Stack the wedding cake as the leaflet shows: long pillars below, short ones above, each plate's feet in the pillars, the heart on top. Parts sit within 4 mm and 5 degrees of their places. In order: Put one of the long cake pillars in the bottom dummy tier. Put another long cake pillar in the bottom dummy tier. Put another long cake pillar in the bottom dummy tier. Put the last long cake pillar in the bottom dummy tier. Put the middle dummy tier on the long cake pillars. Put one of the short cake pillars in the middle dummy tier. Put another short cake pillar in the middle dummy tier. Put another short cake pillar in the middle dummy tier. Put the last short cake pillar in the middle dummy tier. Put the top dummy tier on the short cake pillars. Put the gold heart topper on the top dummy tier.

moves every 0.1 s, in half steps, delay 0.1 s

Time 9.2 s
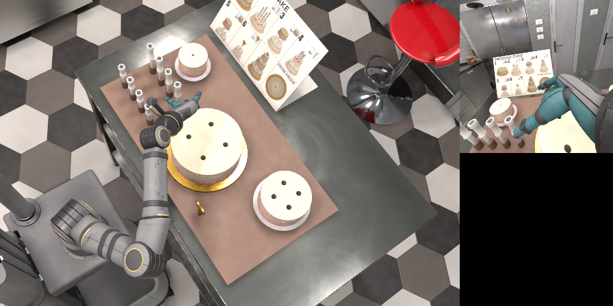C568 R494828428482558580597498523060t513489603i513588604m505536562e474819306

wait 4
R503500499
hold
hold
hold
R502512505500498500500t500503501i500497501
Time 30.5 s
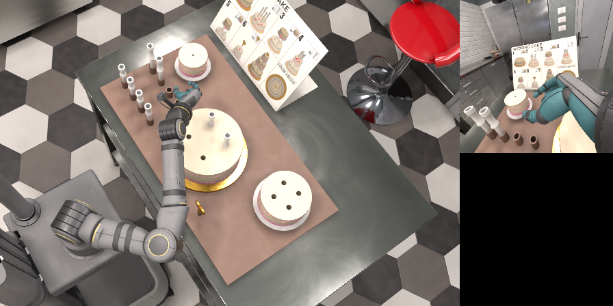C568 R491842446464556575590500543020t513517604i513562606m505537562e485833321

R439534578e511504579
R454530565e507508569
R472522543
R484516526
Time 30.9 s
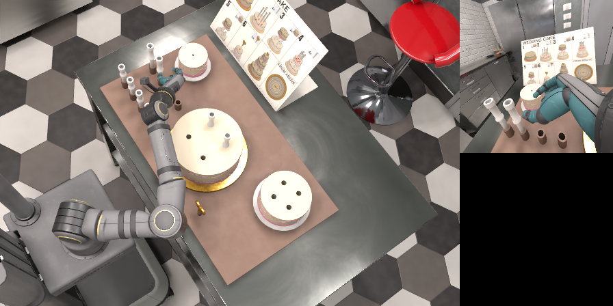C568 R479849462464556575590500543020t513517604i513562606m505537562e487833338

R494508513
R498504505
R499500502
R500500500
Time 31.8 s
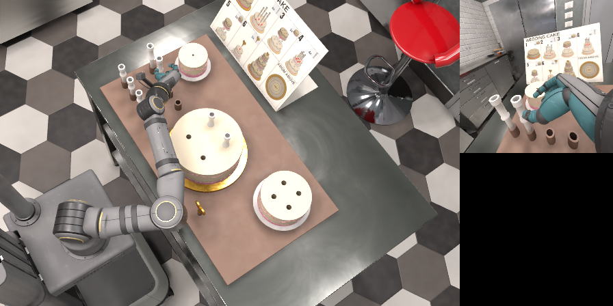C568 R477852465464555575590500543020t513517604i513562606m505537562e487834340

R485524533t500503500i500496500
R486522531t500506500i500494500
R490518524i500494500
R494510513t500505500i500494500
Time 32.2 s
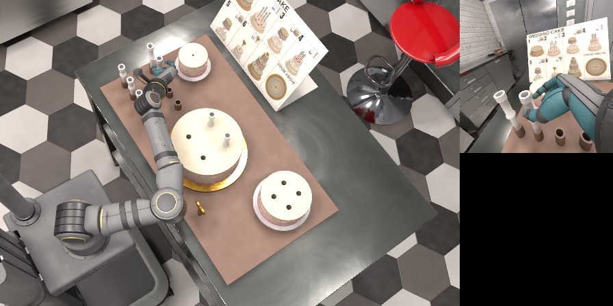C568 R474856471464556575590500543015t513520604i513558606m505537562e487835346

Rt500504500i500494500
Rt499504500i500494500
Rt499504500i500493500
Rt499502500
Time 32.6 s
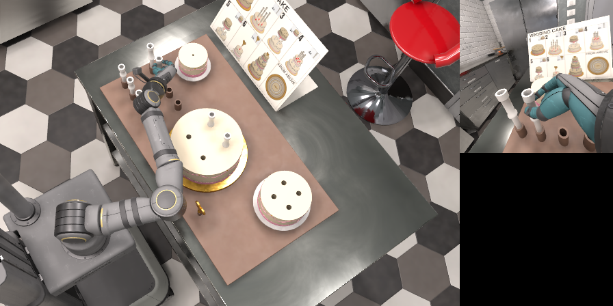C568 R473857472464556575590500543007t513524605i513552606m505537562e486836348

Rt501503499i501495498
Rt501508497i502492496m500500498
Rt501511497i502491496m500500497
Rt501511497i501491497
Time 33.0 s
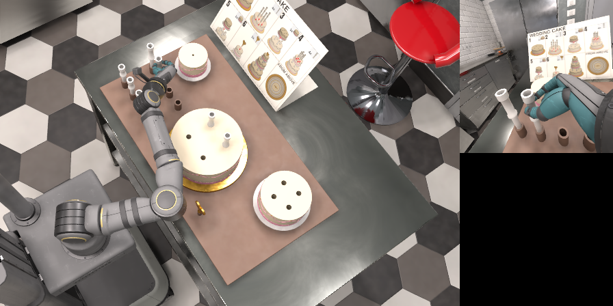C568 R473857472464556575590500543006t513525604i514550605m505537561e486836348

Rm500500497
Ri501490497
Rm500500497
R503498499
hold
Rm500500498
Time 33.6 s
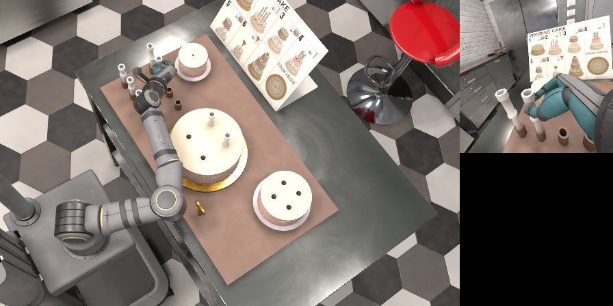C568 R473857472464556575590500543006t513525604i513550605m505537557e486836348

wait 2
R501482498m500500498e500500500
R501462498502500501500
R499434497
R501416492
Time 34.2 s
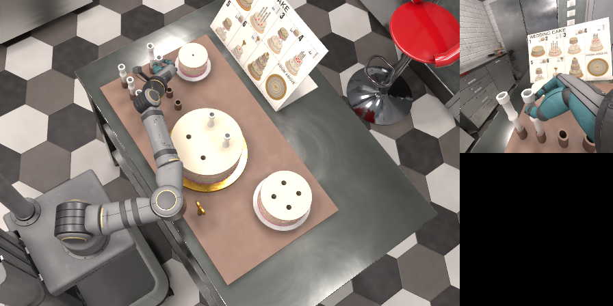C568 R474854472464555575590500543006t513525604i513550605m505537554e486835348

R511410470e494460473
R523418442e498470445
R536436413e501486418
R542450396e500498402
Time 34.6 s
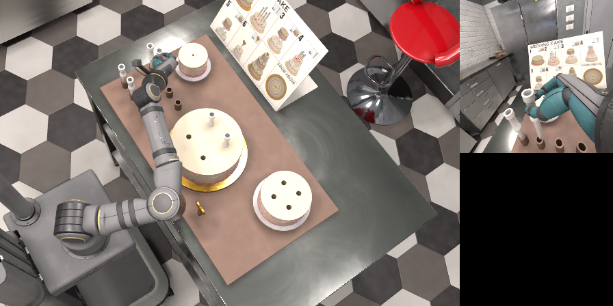C568 R475839468464555576590500543006t513525604i513550605m505537553e485829344

R545460389e495508397
R546462387e489514397
R546462387e483518401
R546462387e479526408
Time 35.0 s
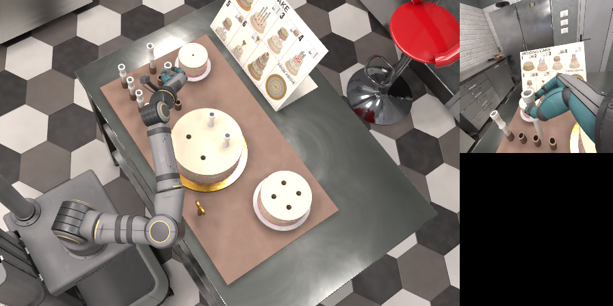C568 R483830448464555576590500543006t513525604i513550605m505537553e485829325

R547462388e477532418
R547464388
R547472388
R545486393
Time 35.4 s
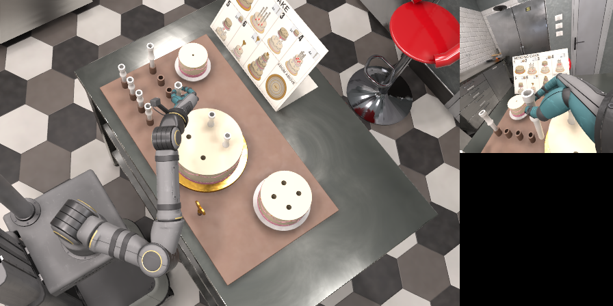C568 R492823428464555576590500543006t513525604i513550605m505537553e481834309

R535514417
R523540449
R511544476
R506532492
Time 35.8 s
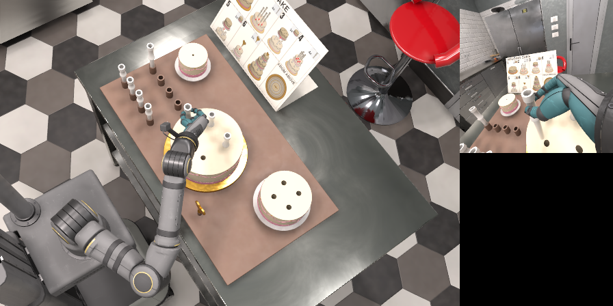C568 R498825412464554576590500543006t513525604i513550605m505537553e476842299

R503518499
R502510501498500499500
hold
hold
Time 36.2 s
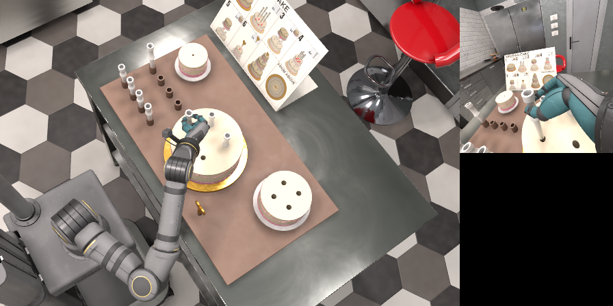C568 R499829411464555576590500543006t513525604i513550605m505537553e475845297

hold
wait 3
R500502500
hold
hold
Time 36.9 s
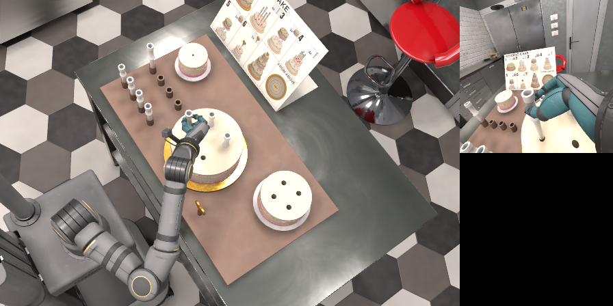C568 R499830411464555575590499543006t513525604i513550605m505537553e475845297

hold
R501508503
R501518503
R501530503
R502538501
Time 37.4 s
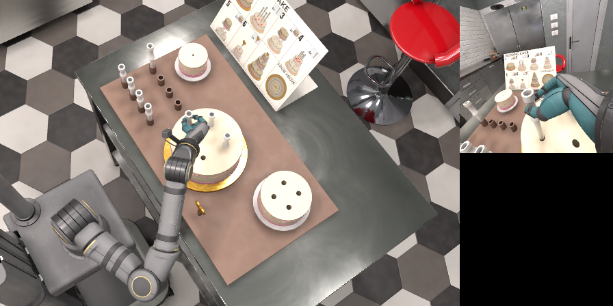C568 R499831411464555575590500543006t513525604i513550605m505537553e474846297

R502552501e493534495
R502564501
R502574501
R503576499497500501500
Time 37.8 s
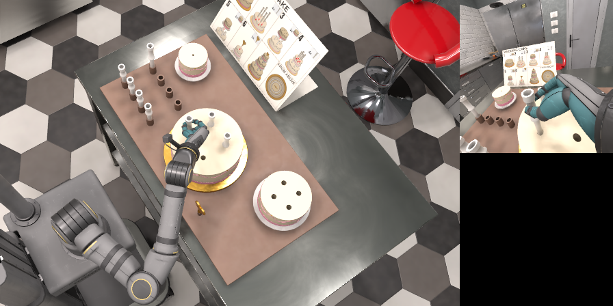C568 R499840411464555576590499543006t513525604i513550605m505537553e473851296

R501566498e484520486
R500548500e487498485
R500526500500500500500e490488487
hold
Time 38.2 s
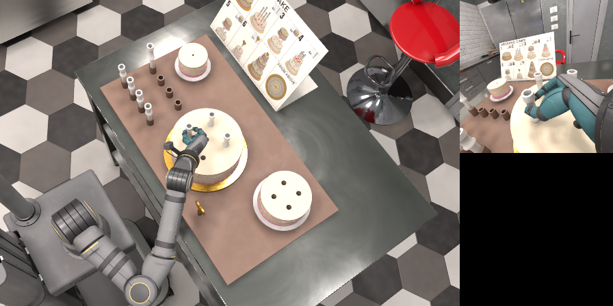C568 R499852411464555575590500543006t513525604i513550605m505537553e470855293

hold
R502500501
hold
hold
hold
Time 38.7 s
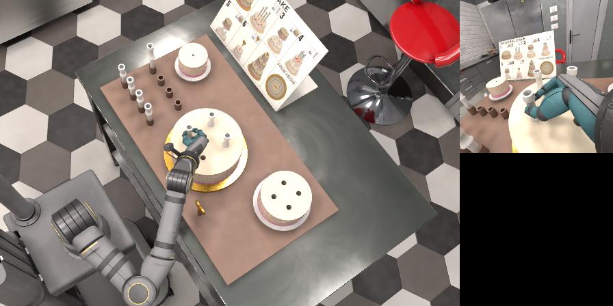C568 R499854411464555575590500543007t513524604i513551606m505537553e470854292

Rt501505499i501495499
Rt500499500i500499500
Ri500501500
Rt500498500i500501500
Rt500498500i500502500
Rt500497500i500503500
Rt500495500i500507500m500500502
Rt500497500m500498504
Rt500499500m500499506
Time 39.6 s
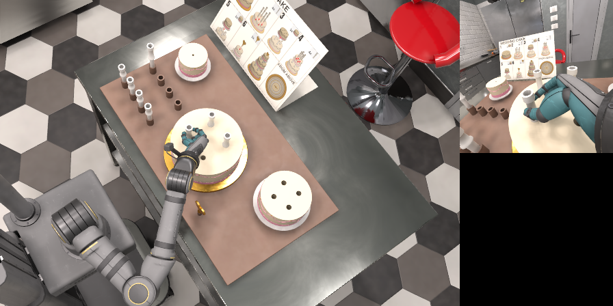C568 R499854411464555575590500543012t513521604i513554606m505537554e470854292

Rm500500505
Rm500501505
Rm500501503
R503494493m500500502
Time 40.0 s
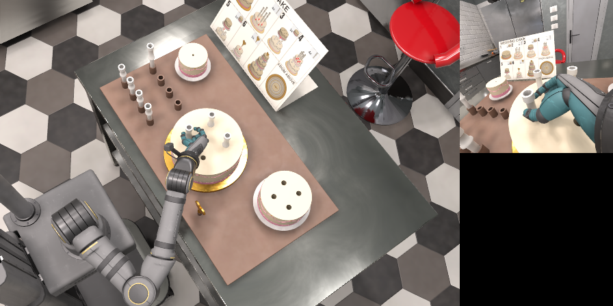C568 R499854411464555575590500543016t513519604i513559606m505536560e470854292

R509486480
R513466475t500496500i500504499
R512444479
R499430508t500497500
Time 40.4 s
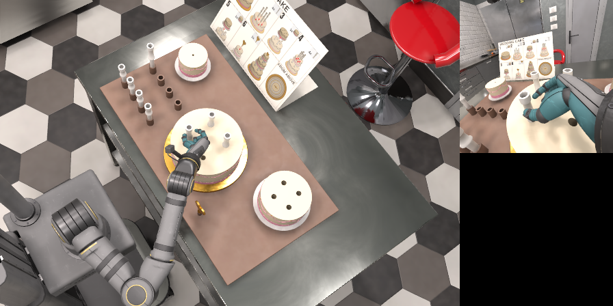C568 R500851408464555575590500543016t513519604i513560606m505536562e469854291

R479426548
R462442586502500501500
R453468606e549438568
R450494613e549454578
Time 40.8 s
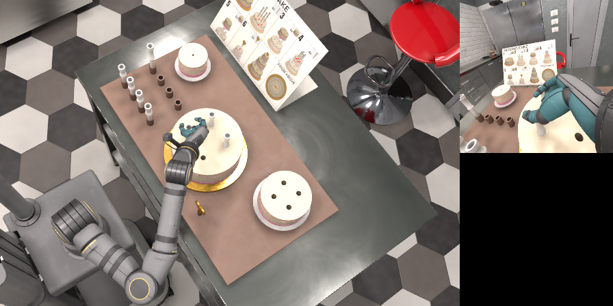C568 R498839415464556575590500543021t513516604i513563605m505536562e474844296

R449512615
R449522615
R449526615e536476597
R450526613503500499500e531490608
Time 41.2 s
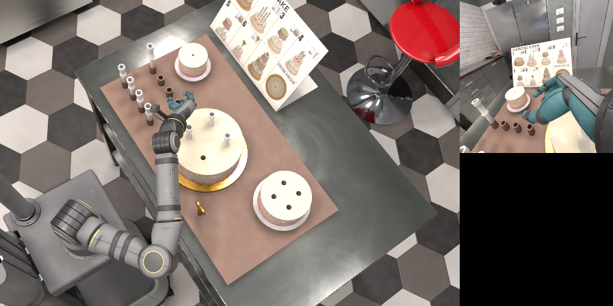C568 R488840436464555575590501543021t513516604i513563605m505536562e482835312

R450528613e524496613
R450528613e515496614
R448528613502502501500e506500621
R455528602e499506607
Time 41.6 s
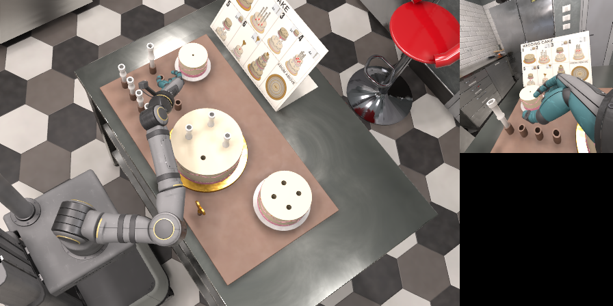C568 R479844457463555575590500544021t513516604i513563605m505536562e487833332

R463528584e494510589
R474526559e492510562
R484520537e494512543
R493512521e497508523
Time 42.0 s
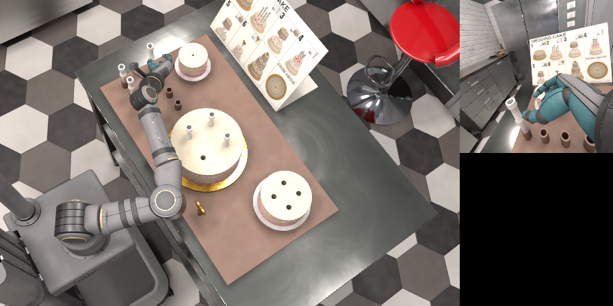C568 R471849473463554576590500543021t513516604i513563605m505536562e486834349

R498506510
hold
R500500500
hold
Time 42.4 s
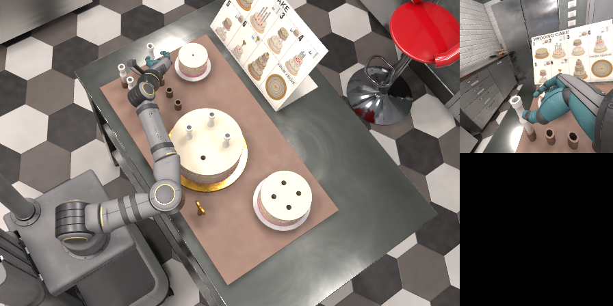C568 R469851476464554576590500543021t513516604i513563605m505536562e485835353

hold
R497506507
R493514516
R487522529
R485522533t500504500i500498500
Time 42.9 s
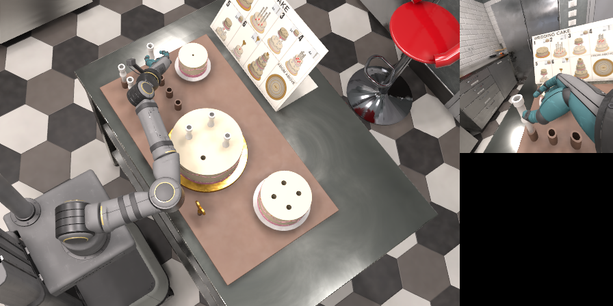C568 R468853478464554576590500543021t513516604i513563605m505536562e485836354

R486520531t500506500i500496500
R489516524
R494510515t500505500i500497500
Rt500504500i500497500
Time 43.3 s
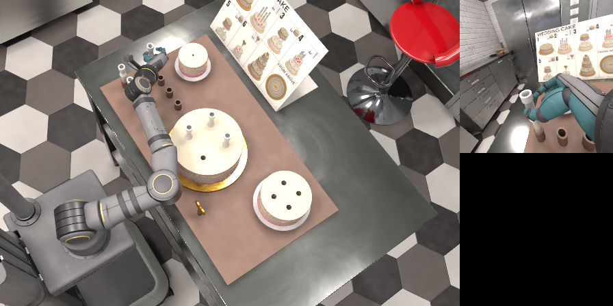C568 R466857484464554576590500543014t513521604i513560605m505536562e483837360

Rt500504500i500497500
Rt500504500i500497500
Rt500504500i500497500
Rt500504500i500497500
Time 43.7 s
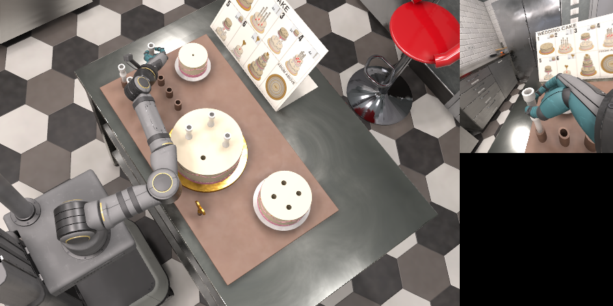C568 R466857484464554576590500543008t513526604i513556605m505536562e483837361

Rt500504500i500497500
Rt499500500i499500500
Rt500504498i500497499
Rt500508497i501493498m500500498
Rt501509497i502492498m500500497
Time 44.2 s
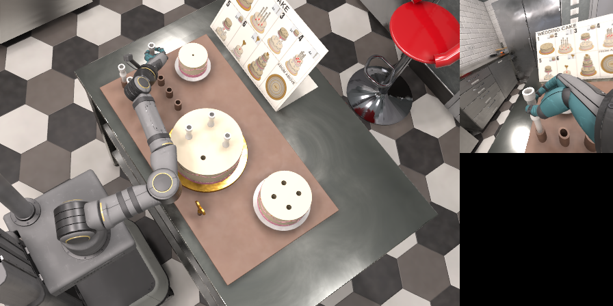C568 R466857484464554576590500543005t513528605i513555605m505536562e483837361

R501498498i501492498
R502498496m500500497
Rm500500497
hold
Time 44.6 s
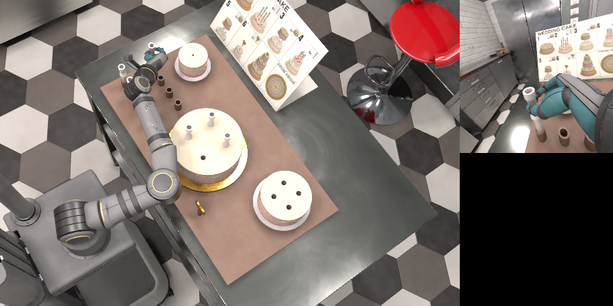C568 R466857484464554576590500543004t513529604i513554605m506536559e483837361

hold
R501480498m500500497e500498500
R501460498
R502432496
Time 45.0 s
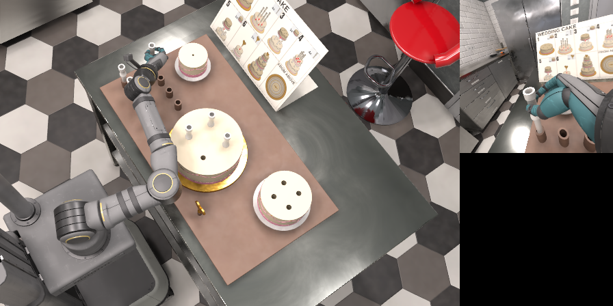C568 R466855484464554576590500543004t513529604i513554605m506537555e483837361

R501412492
R513406471m500501499e501462474
R527412444
R541426417
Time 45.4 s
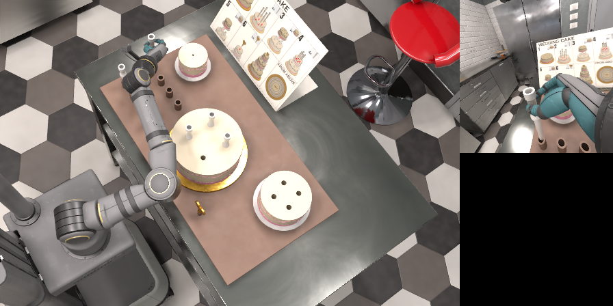C568 R467840481464554576590500543004t513529604i513554605m506537554e482830359

R548438401
R551446394e514496399
R552448392500498500500e509506401
R552448392e503512403
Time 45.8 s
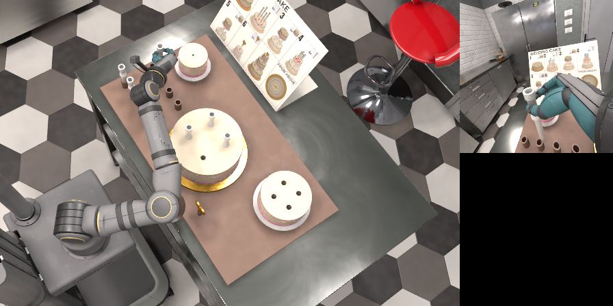C568 R476829463464554576591500543004t513529604i513554605m506537553e485827343

R554448393e497510409
R554448393e493514416
R554448393e490518423
R552446392e487518431
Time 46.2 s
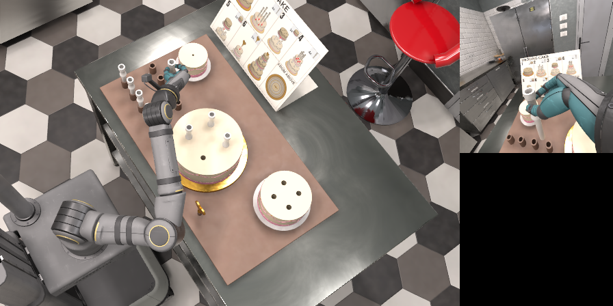C568 R486819444464554576590500543004t513529604i513554605m506537553e485829326

R552446392e485518439
R554448393e485520445
R554452393e486522452
R556460389
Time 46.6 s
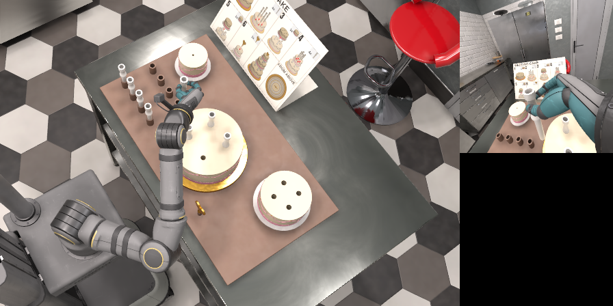C568 R495809424464554576590500543004t513529604i513554605m506537553e482832314

R556472387e476514446
R557502390e470524439
R552534398e469540441
R542570420e472568448
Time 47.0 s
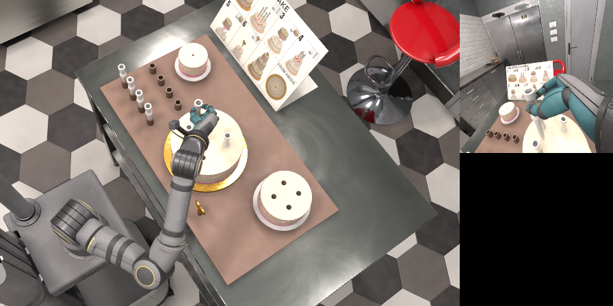C568 R505806404464554576590500543004t513529604i513554605m506537553e478836304

R530594443
R518598469e467558457
R509584484e468540464
R505560493
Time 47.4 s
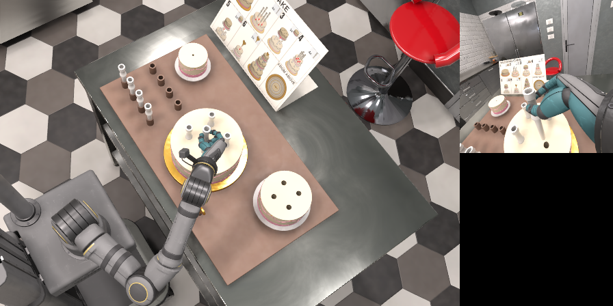C568 R511822394464554576590499543004t513529604i513554605m506537553e473849295

R503538497
R502522501
R502510501
hold
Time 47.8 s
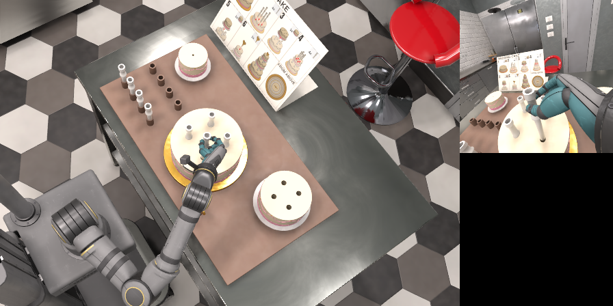C568 R511829393464554576590500543004t513529604i513554605m506537553e470853292

R500500500
R500500500
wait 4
R499500502
hold
hold
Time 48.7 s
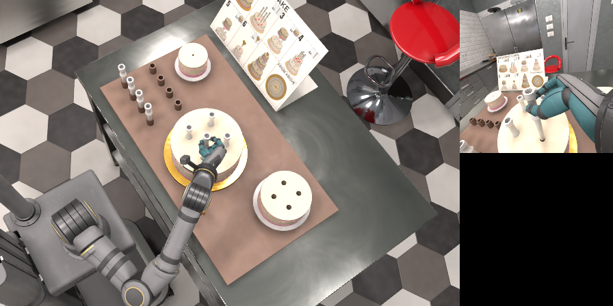C568 R511829393464554576590500543004t513529604i513554605m506537553e470853292

hold
R499504502502500496500
R497508503502500495500e490498489
R497516503e488498488
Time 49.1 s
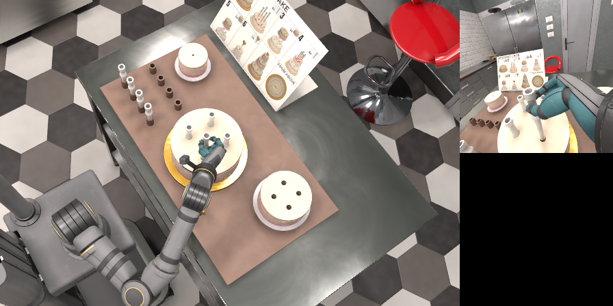C568 R511830393464554576590498543004t513529604i513554605m506537553e470853292

R497522503e485498485
R499532502
R500540500
R503552499e480514485
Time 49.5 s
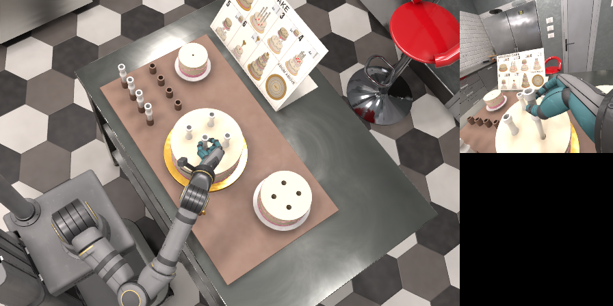C568 R510835394465554577590497543004t513529604i513554605m506537553e467853290

R502564501e476510481
R502572501e474510480
R500574500e474504480
R500562500
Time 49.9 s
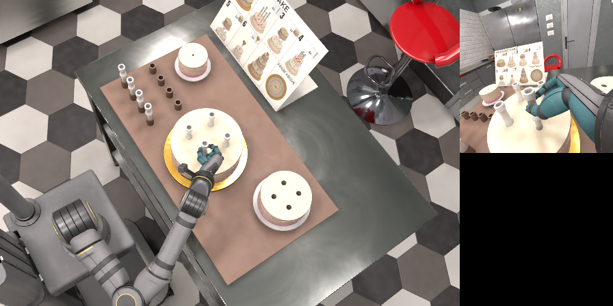C568 R510846394465554577590497543004t513529604i513554605m506537553e463856287

R500544500
R502524501
R502510501498500499500
Rt500507498i501492498m500500499
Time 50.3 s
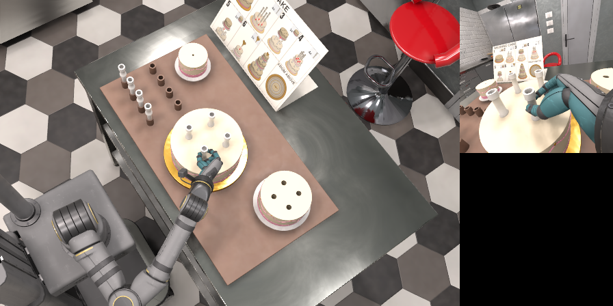C568 R510854394465554577590497543004t514529604i513554605m506537553e460858285

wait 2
Rt500503499i501496499
Rt500501500i500501500m500500501
Rt500499500
Rt500499500i500502500
Rt500498500i500502500
Rt500497500i500503500
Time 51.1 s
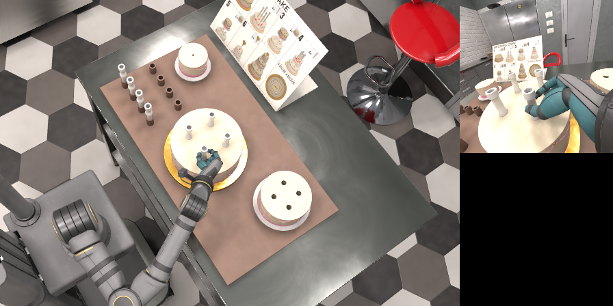C568 R510854394465554576590497543007t514527604i513556605m506537553e460857285

Rt500497500
Rt500495500i500501500m500499502
Rt500495500m500499505
Rt499496500m500500505
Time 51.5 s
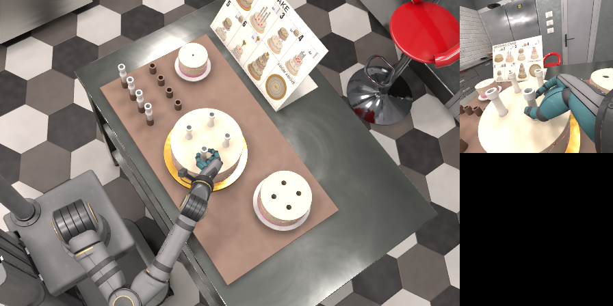C568 R510854394465554576590497543012t514523604i513558605m506537554e461857285

R504494495i500501500m500500505
R508486482m500500504
R522476466498502499500t500494500i500506500m500500503
R538468449495502498500t500488500i500511500m500500502
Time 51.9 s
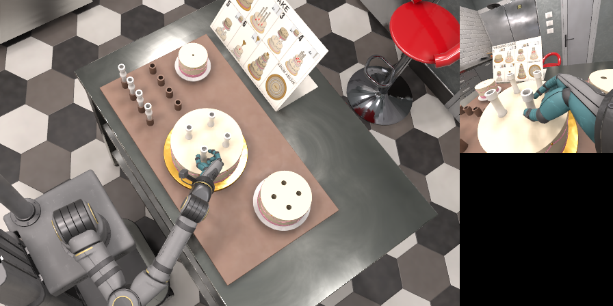C568 R511853392465554576590497543015t513520604i513559605m506536560e460857285

R557470446485506495500t500484500i500516500
R570482456473508492500t500484500i500515500
R579494469465510491500
R582500477461512489500i500505500
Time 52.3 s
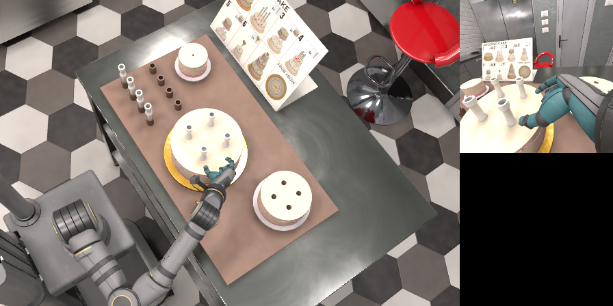C568 R521849383470564571592499540040t513504605i513576605m506537562e461852285

R582500477462514488500
R581502479462514488500
R583504480462512488500
R583504480460512487500
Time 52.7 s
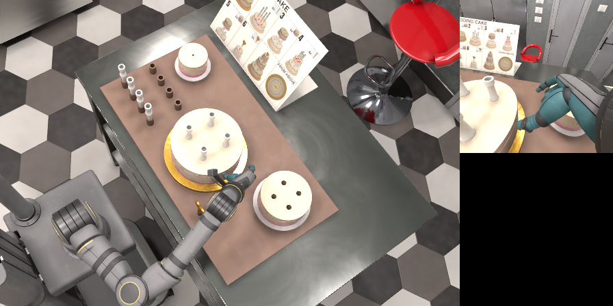C568 R537850378480581555594501533046t513500604i513579605m506537562e468840290

R584504478460514487500
R584502478462514488500
R584504478462514488500
R583504480462514488500
